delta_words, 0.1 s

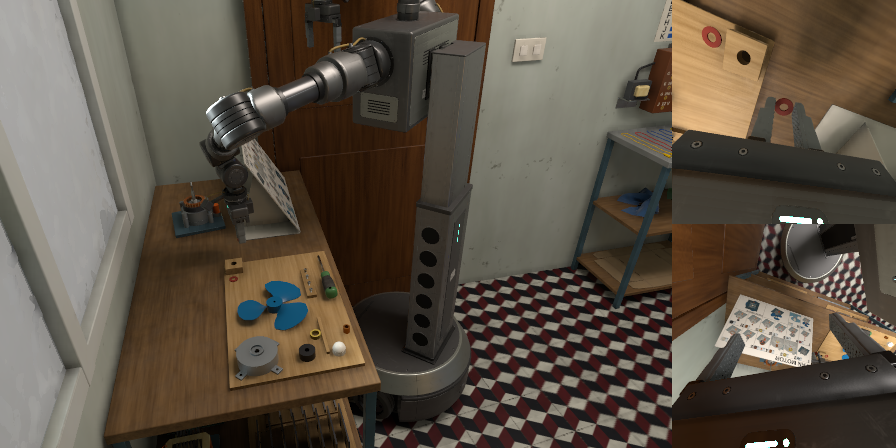R -44 308 1590, 1 100 0, 70 -1 -71, 110. L -292 765 1203, 0 100 0, -36 0 93, 23. Base. Camera 842, -1 52 86, 100 2 0

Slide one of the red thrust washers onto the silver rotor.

R left 1 tipaway 0 L left 43 up 24 away 32 tipaway 0 close 4 B500500500
